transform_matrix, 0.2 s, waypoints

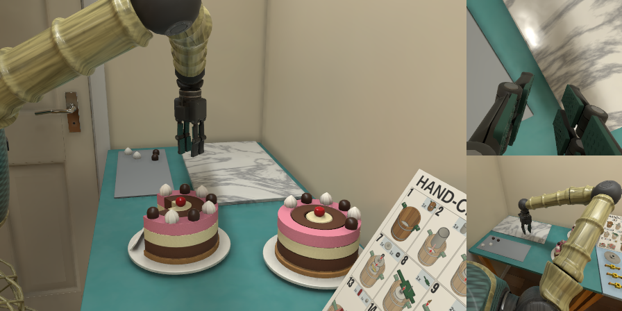R 663 -149 107, -1 -1 -100, 42 -91 1, 34. Camera 105 -1199 481, 53 79 -32, 83 -55 2
matrix: 0.907 0.420 -0.007 0.663 0.420 -0.907 -0.009 -0.149 -0.010 0.006 -1.000 0.107; gripper: 0.034

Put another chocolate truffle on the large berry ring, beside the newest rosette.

matrix: 0.888 0.459 -0.011 0.662 0.460 -0.888 0.002 -0.096 -0.009 -0.007 -1.000 0.097
